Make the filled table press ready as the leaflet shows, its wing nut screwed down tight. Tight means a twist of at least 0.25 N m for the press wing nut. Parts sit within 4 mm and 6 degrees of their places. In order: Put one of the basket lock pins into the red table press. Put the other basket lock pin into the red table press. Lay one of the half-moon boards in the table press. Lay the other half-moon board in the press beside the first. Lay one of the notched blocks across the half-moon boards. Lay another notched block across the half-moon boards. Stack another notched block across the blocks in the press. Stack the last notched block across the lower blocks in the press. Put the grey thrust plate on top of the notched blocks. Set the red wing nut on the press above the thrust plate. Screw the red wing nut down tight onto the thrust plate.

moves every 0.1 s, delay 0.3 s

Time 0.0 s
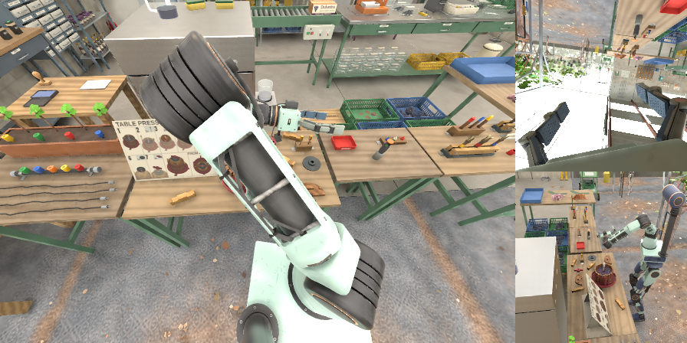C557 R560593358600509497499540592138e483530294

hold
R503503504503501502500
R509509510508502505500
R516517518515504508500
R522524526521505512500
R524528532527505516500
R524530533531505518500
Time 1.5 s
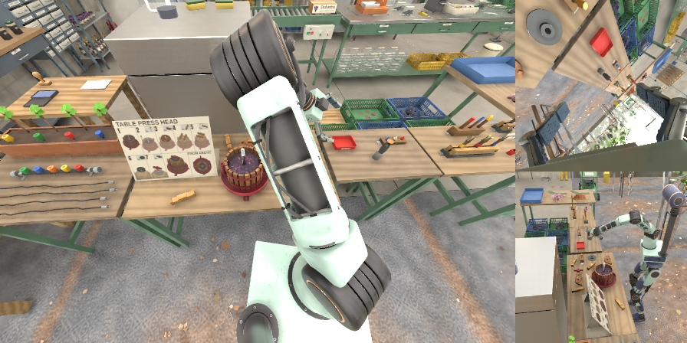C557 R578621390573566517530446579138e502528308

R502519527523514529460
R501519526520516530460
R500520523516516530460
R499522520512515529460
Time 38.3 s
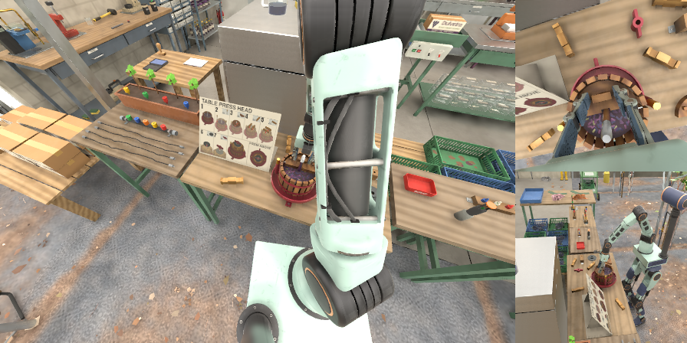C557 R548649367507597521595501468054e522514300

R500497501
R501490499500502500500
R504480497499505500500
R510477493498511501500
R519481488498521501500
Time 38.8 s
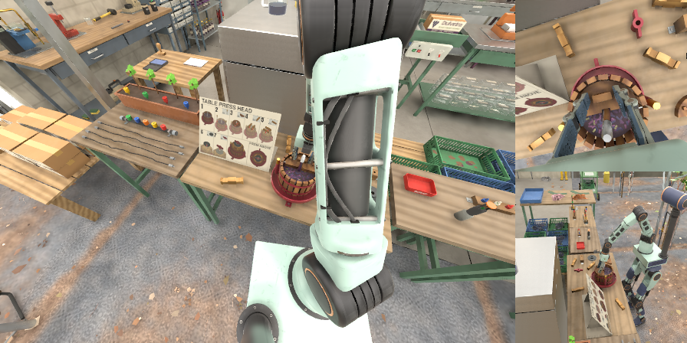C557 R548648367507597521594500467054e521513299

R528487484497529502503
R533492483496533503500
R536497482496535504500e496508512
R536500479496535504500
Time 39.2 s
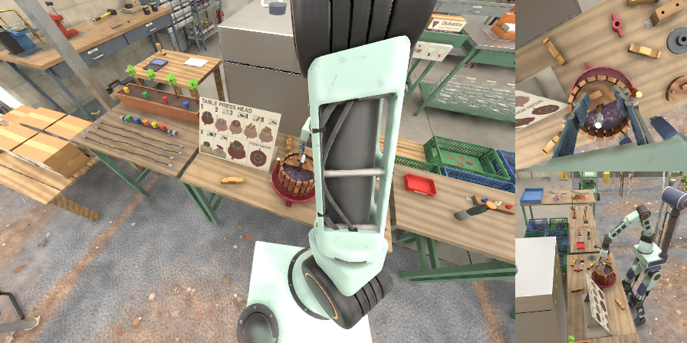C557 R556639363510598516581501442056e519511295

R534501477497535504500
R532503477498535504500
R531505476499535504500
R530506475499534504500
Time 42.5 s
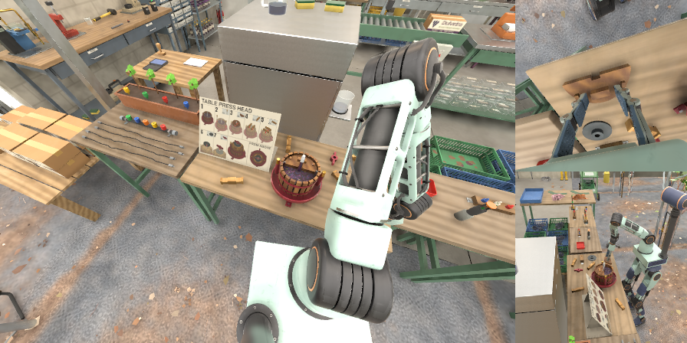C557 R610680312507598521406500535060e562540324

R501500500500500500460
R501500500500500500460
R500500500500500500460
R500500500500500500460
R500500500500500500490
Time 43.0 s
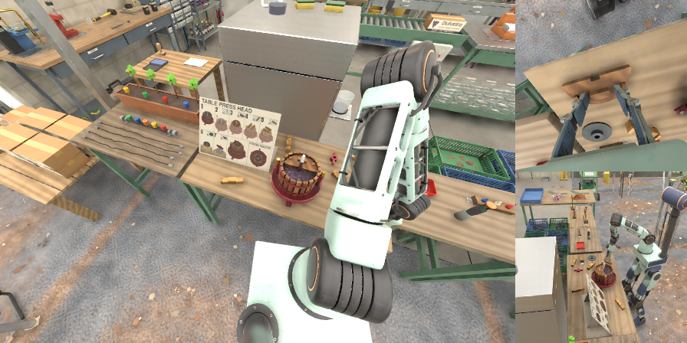C557 R610681312507597521406500534057e562541325

R500500500500500500490
R500500500500500500490
hold
hold
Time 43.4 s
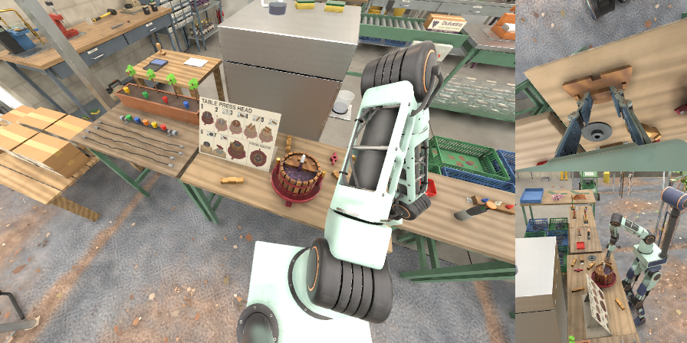C557 R610681312507597521406500534040e562541325

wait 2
R500498500
R500494500
R499485501500497500500
R497475503500492500500
R494468506500483500500e484474485
R492464509500475500500
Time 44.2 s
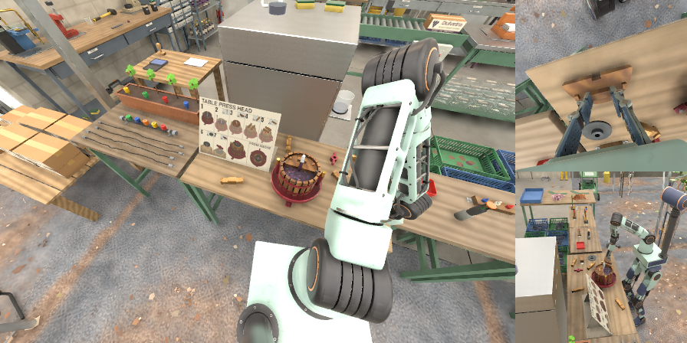C557 R610679312507597521406500534040e562540324

R489463512500470500500
R487464514500468500500
R484466515500467501500
R483466517500466501500e480481483
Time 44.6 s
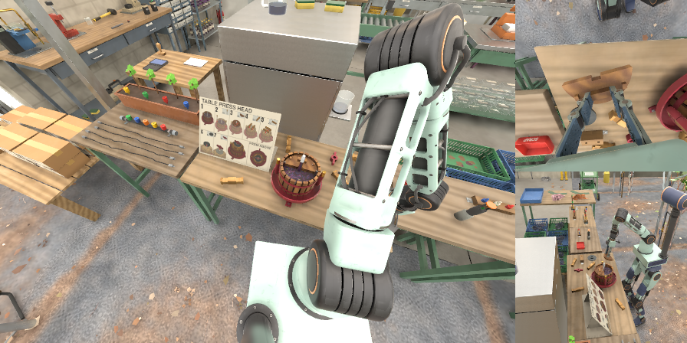C557 R606662316500597522400500499040e554526315

R481468516500466500500
R479469518500465500500
R478471517500467501500
R477471517500466501500
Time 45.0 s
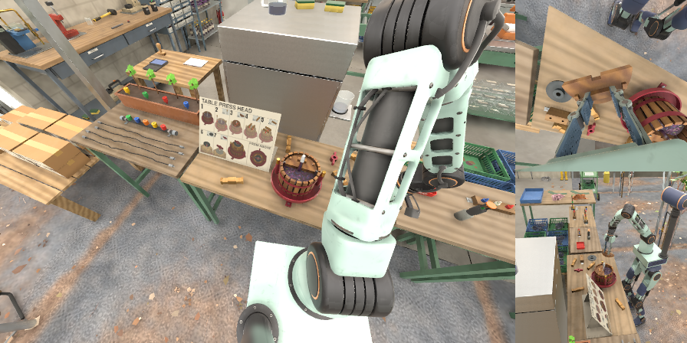C557 R599648322489597519413500451040e545517306

R475473517500467500500
R473473517500467500500
R472475516500467501500e487492485
R471475515500466501500
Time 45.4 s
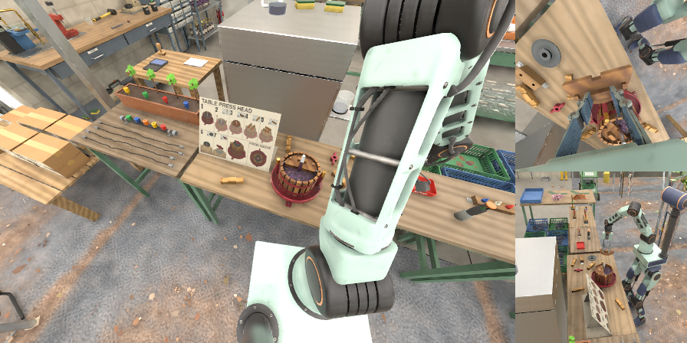C557 R588635329481598511448500414040e538511298

R470477514500467501500
R468477514500466501500
R467479513500467501500
R466481512500467501500
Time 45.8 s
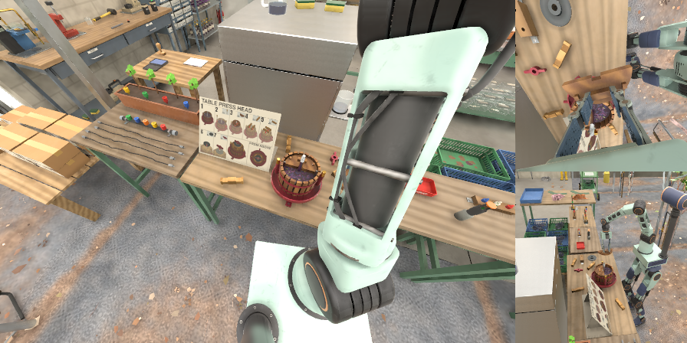C557 R578626334478598502490500401040e534508293

R464483510500466501500
R463485509500467500500
R462491508500466500500
R462497506500466501500e489500498
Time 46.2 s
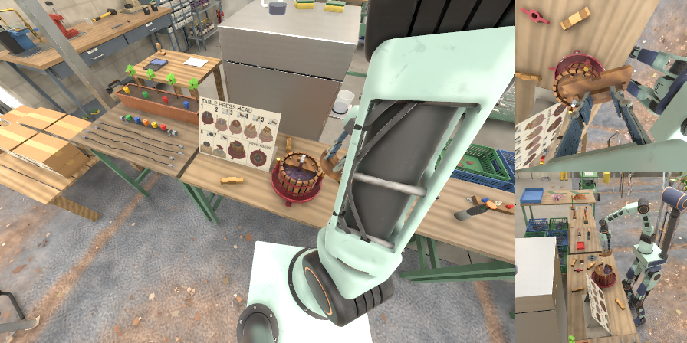C557 R561616340480597490545500411040e531505285

R467508504500468501500e487503504
R472519503500470501500
R481531504500476501500
R490538505500484500500
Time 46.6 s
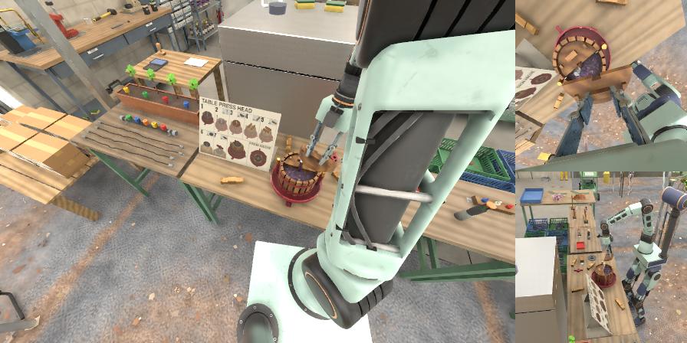C557 R547614342487597482579500439040e528505283

R497540506500492500500
R501537506
R502526504
R501515502
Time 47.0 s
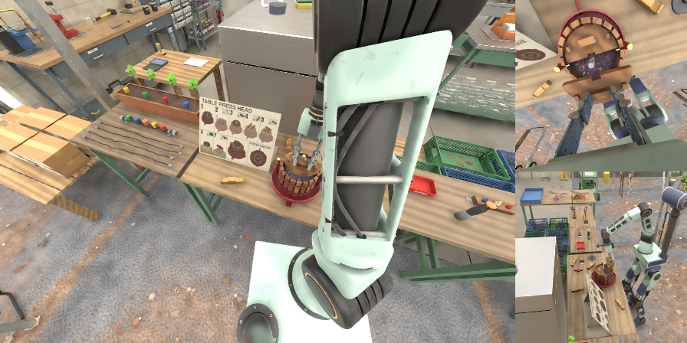C557 R540628344493597478594500467040e522508290

R500508501
R500505501
hold
hold
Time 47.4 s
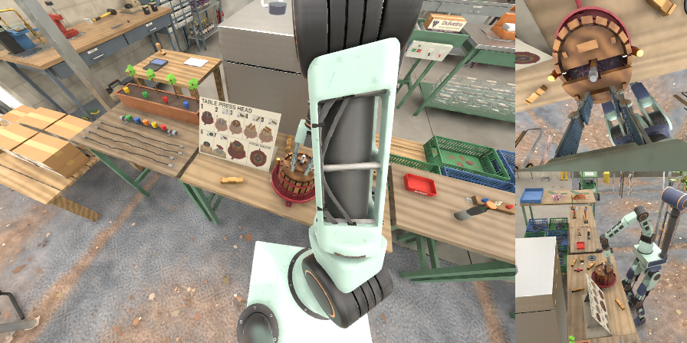C557 R540638346493597478595500468040e520514299

hold
R501501501
R501502503501500500500
R502502504
R502502504
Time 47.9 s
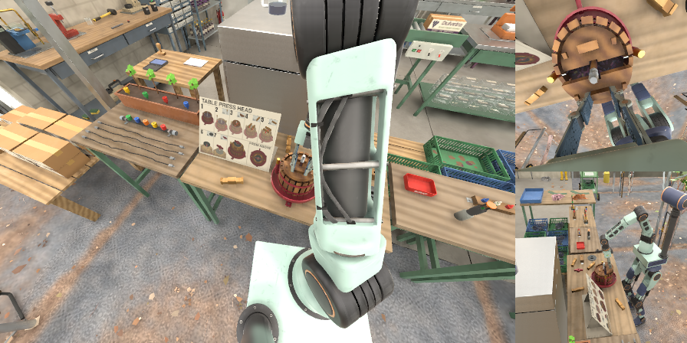C557 R541639346493597479595500467040e520514299

R502503505501501500500
R501504503
R501504502
R500505501
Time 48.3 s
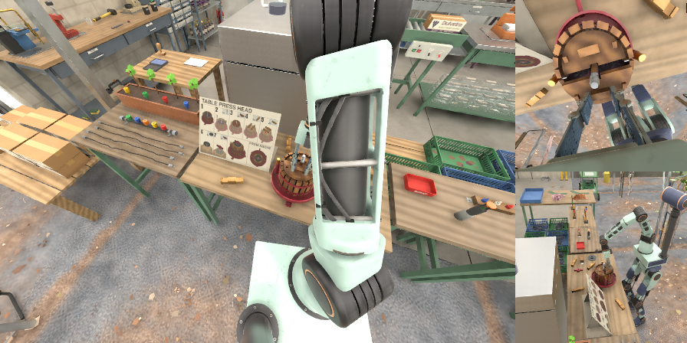C557 R541641348492598480594500467040e520515301

R500506500
R500506500
R500505500
R500505500
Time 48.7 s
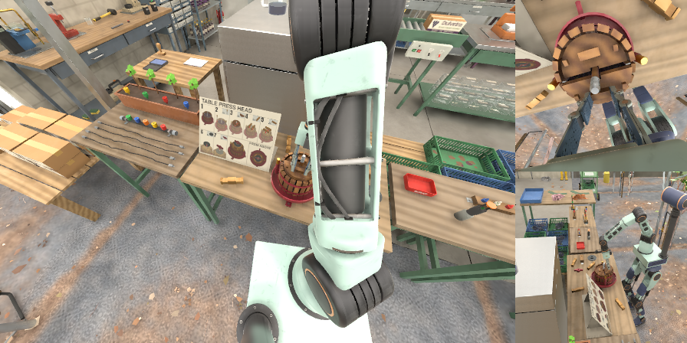C557 R541642348492598480594501467040e520516302

R500505500
R500506500
R500505500
R500505499
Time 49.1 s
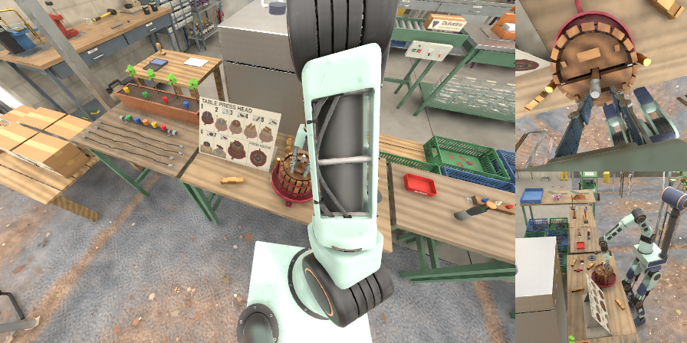C557 R541645348492598480594501467040e520517304

R500505500
R500506500
R500506500
R500505500
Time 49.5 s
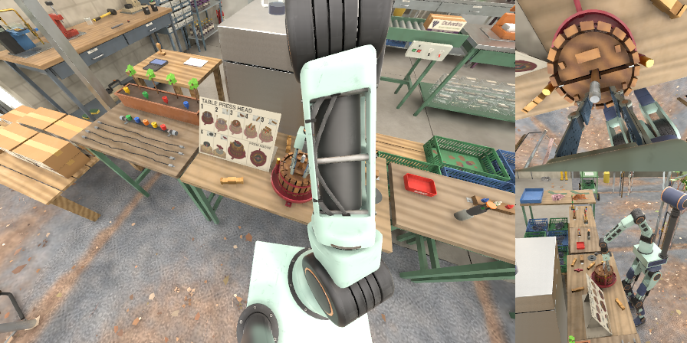C557 R541648348492598480594501467040e520518306

R500500500
hold
hold
hold
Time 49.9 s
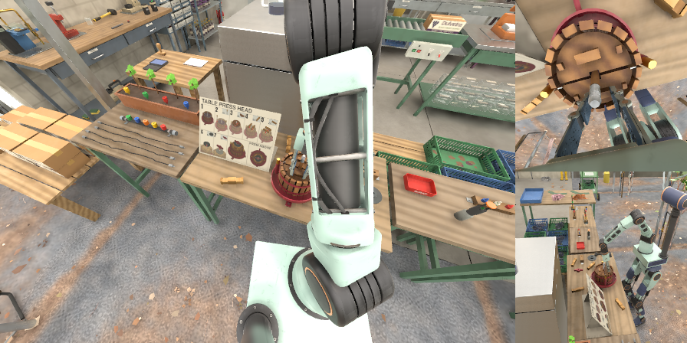C557 R541649348492598480594501467040e520519307

hold
hold
R500500500500500500514
hold
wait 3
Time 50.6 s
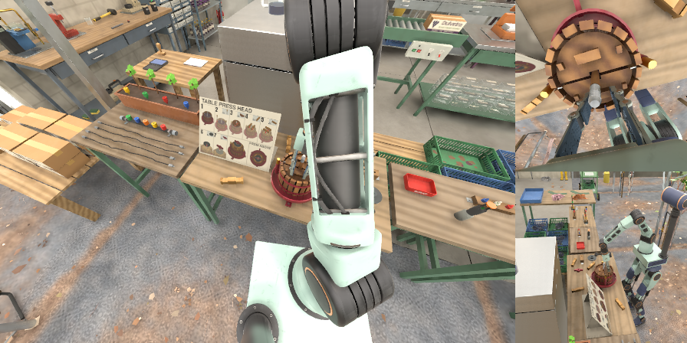C557 R541649348492598480594501467043e520519306

R500498500
R500496500
R501486500
R502473501501502500512
R505458502503505499500
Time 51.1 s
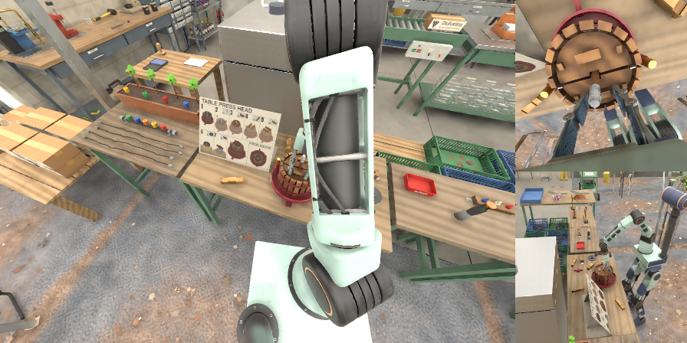C557 R541649348492598480594501467054e520519306

R509448503504508498528
R516445506505510497500
R524447509506511497529
R534460512506512497500
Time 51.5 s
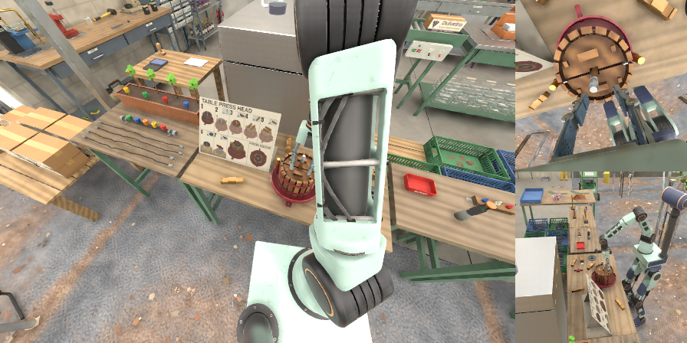C557 R543635349492598483593501462068e523511295

R544478513505512496532
R551500514505511495500e504506514
R552519512505511495522
R550533507505512495500
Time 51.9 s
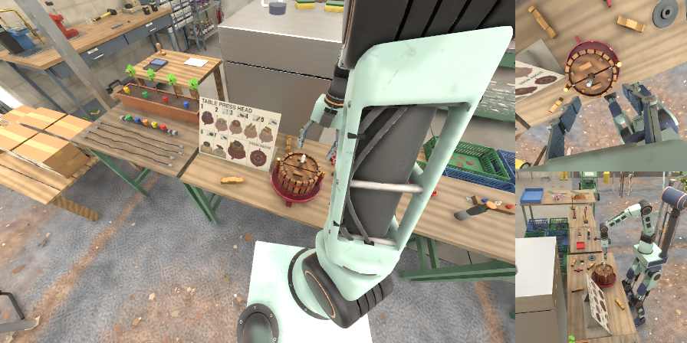C557 R552616352494600493586501449100e527506286

R546542502506512495511
R543549500506512494500
R539551502505512494500
R536553504505512493500
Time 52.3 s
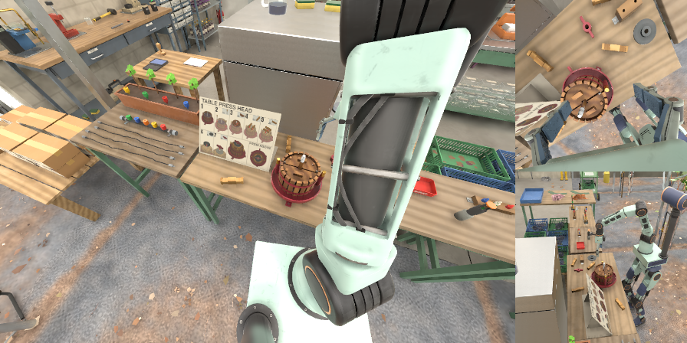C557 R574622357500600500576500435135e530510295

R535554505505512493500
R532555505505511493500e515531534
R528556505504510494500
R521555503503509495500
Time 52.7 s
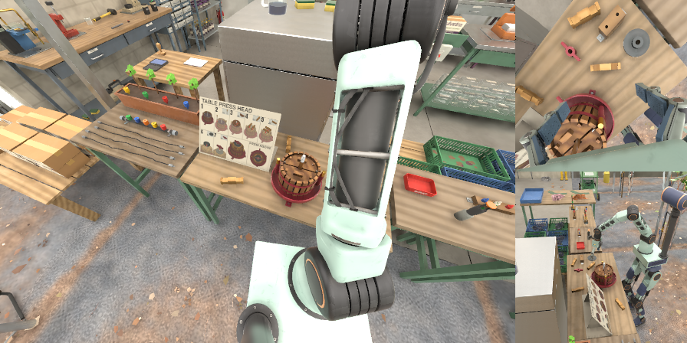C557 R593646359510599507561500421136e537522312

R512549502503505496500
R504537500502502498500
R500521500501501499500
R500508500
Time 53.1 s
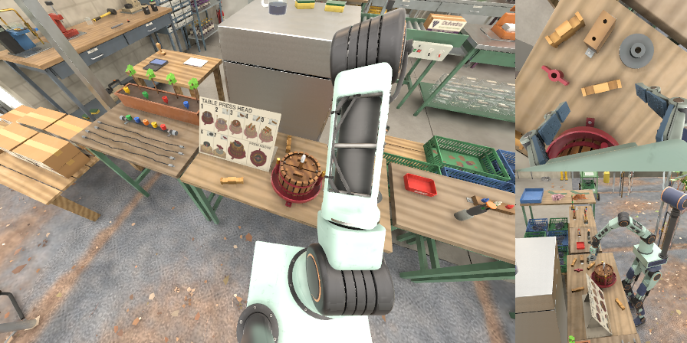C557 R603667361517598510550500414136e542533322

R499503500
hold
hold
hold
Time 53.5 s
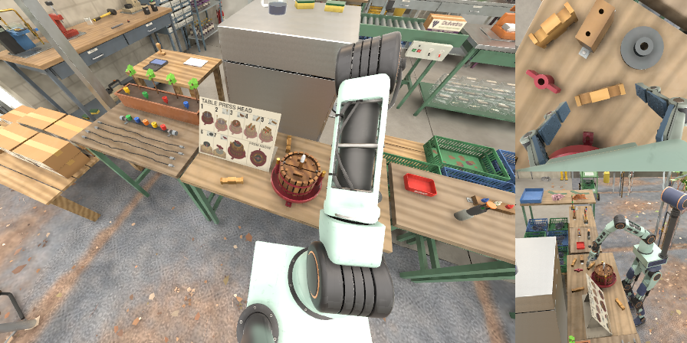C557 R604677361520597511548500412136e547538326

R500502501
R500506501
R500512502500499500500
R501515503
R501512503
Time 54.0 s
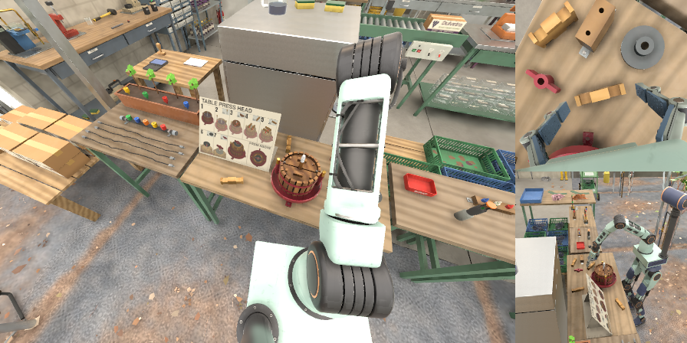C557 R604678362520597511548500413136e547539326

R500508501
hold
hold
hold
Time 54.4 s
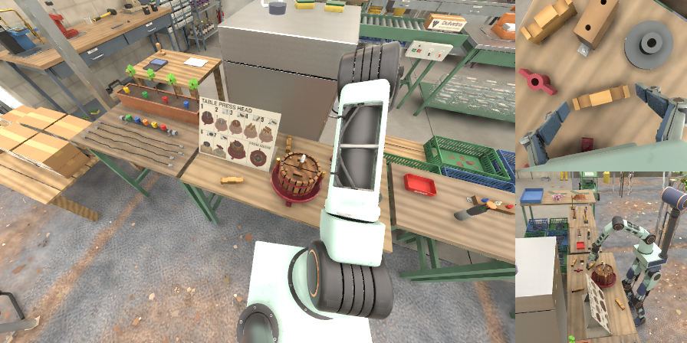C557 R604683362520597511549500413136e550542328

R500500500500500500460
R500500500500500500460
R500500500500500500460
R500500500500500500460
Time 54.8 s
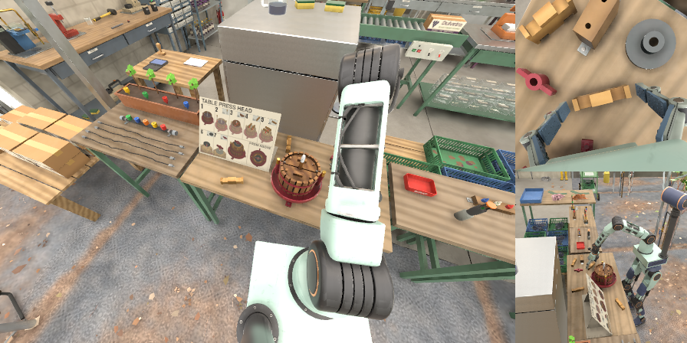C557 R604684363520597511549500413136e550543329

R500500500500500500460
R500500500500500500490
R500500500500500500490
R500500500500500500490
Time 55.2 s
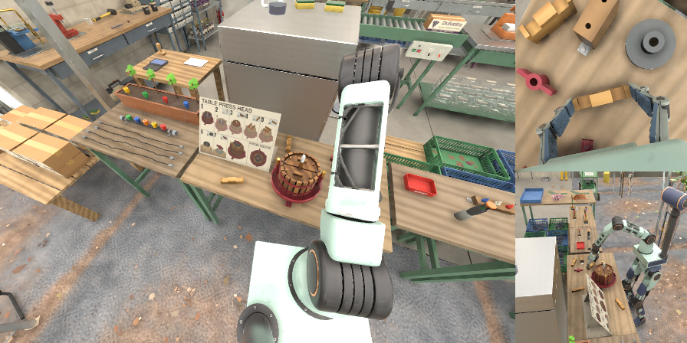C557 R604684363520597511549500413113e551543329

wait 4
R500498500
R500494500500499500500
R500484500500496500500
R499474500500492500500
R497467500500484500500
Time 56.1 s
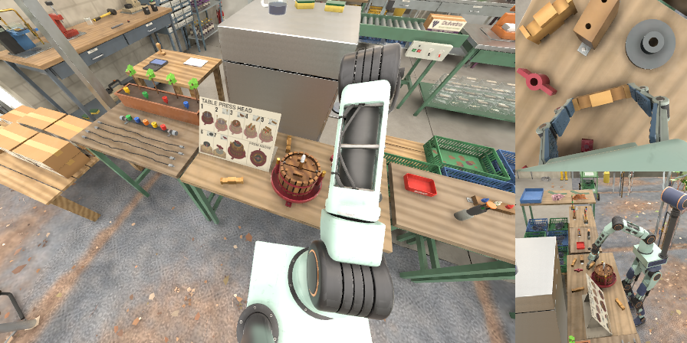C557 R604683362520597511549500413113e550543328

R495462500500476500500
R494462499499472501500
R493462499499470501500e507471471
R491463500500469500500e505474470
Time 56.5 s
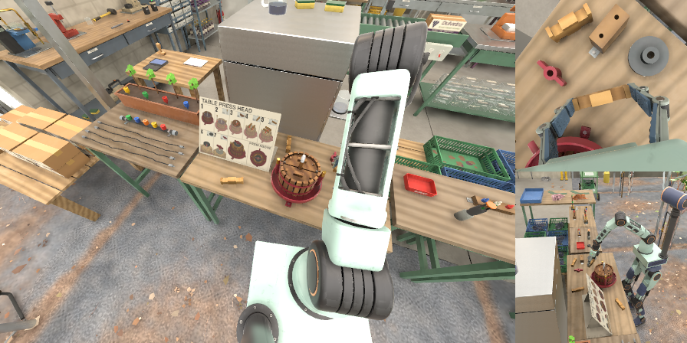C557 R603672363518597515565500424113e551534323

R489463499500469500500
R487463498500468500500
R484465498499468501500
R481467498499468501500
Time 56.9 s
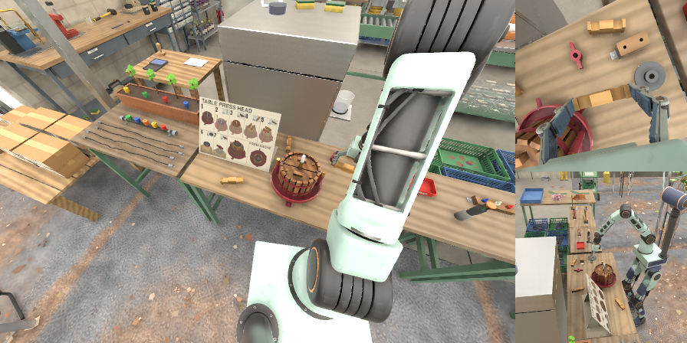C557 R599653362508597522594500466113e554518306

R478469498500469500500
R474474497500470500500
R470478497500470501500
R467484498500470501500
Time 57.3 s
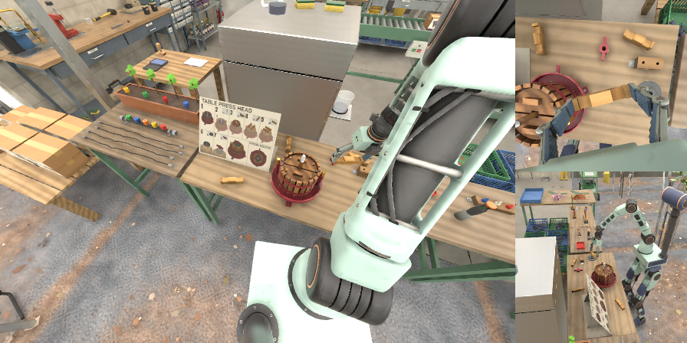C557 R591638361497597523599500513113e554510294

R464489498500469500500
R462496498500469500500
R463502498500470501500
R464508497499470501500
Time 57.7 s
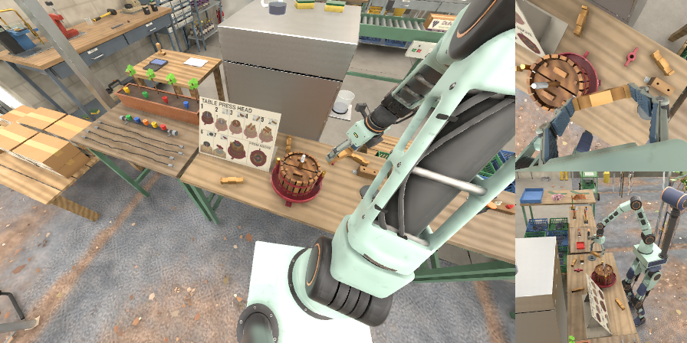C557 R577631359488597519583500556113e552507287

R464513494499470500500
R467516493500475500500
R472517493501482501500
R482515495500491501500
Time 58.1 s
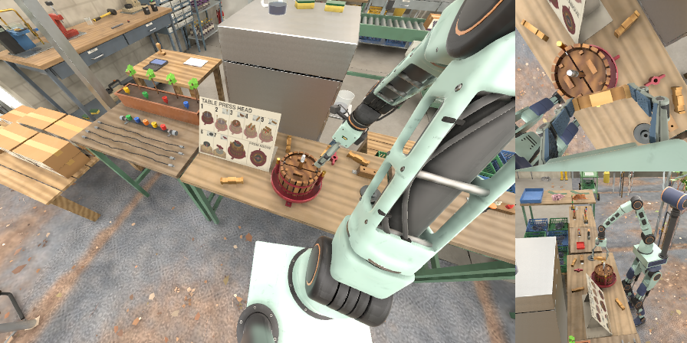C557 R561634357481597511549500587113e552507288

R491511497500497500500
R497507499
R499505499
hold
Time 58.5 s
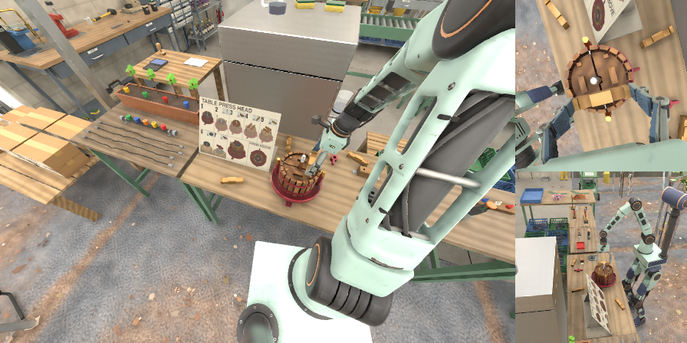C557 R553640355479597508534500594113e552508291

hold
R500500500
hold
hold
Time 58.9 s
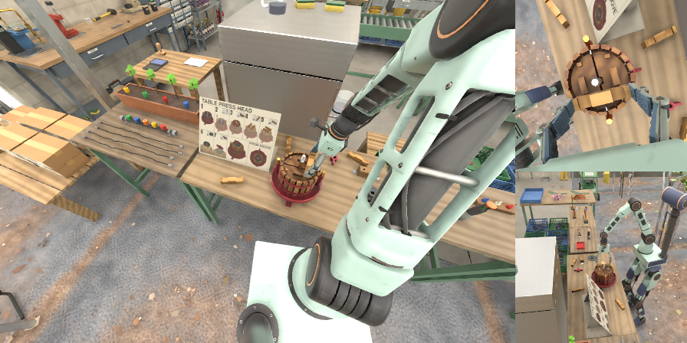C557 R553641355479597508534500594113e552509292

R500501500e498500503
R501503501500499501500e499501504
R500505501
R501506500
R500505500
R500505500
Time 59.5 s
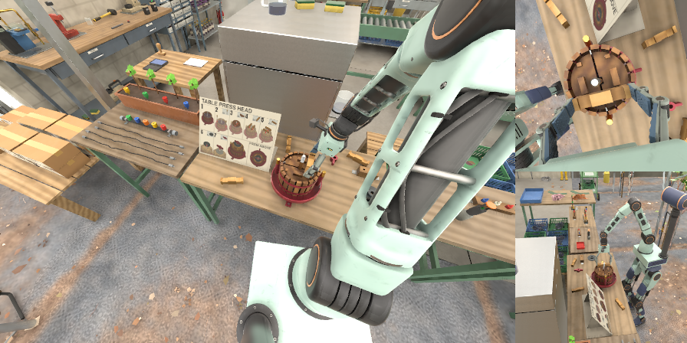C557 R553643355478597508533500594113e552510293

R500506500
R500506500
R500506500
R500505500
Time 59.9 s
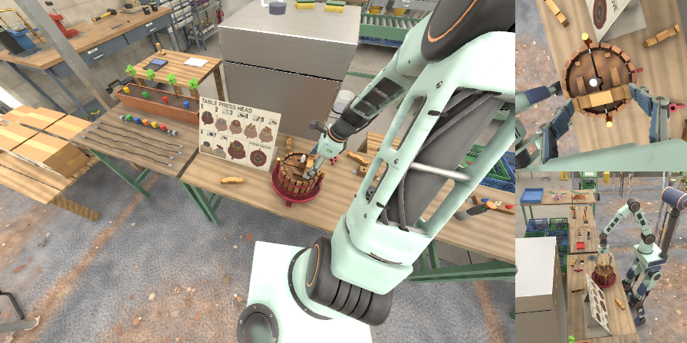C557 R553645355478597508533500594113e553510294

R500505500
R500504500
hold
hold
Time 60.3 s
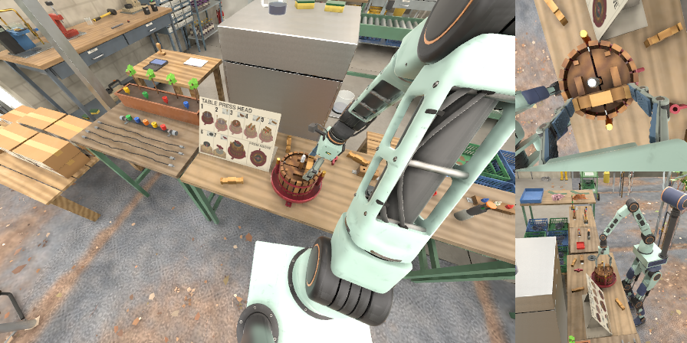C557 R553647355478597508533500594113e553511296

R500501500500500500515
hold
hold
hold
